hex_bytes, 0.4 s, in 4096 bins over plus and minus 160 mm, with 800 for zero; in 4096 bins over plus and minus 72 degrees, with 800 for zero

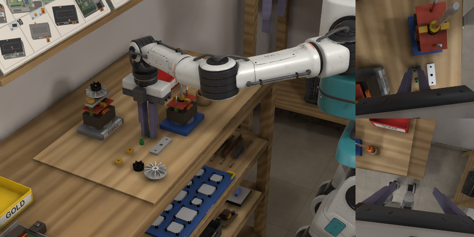R 283 750 1736, 0 100 0, 46 0 89, 128. L -105 931 1390, 0 100 0, 87 0 -50, 17. Base. Camera 955, -1 54 84, 100 3 0

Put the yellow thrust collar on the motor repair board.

8008008008008008000008008017A9800800800CC0800800800
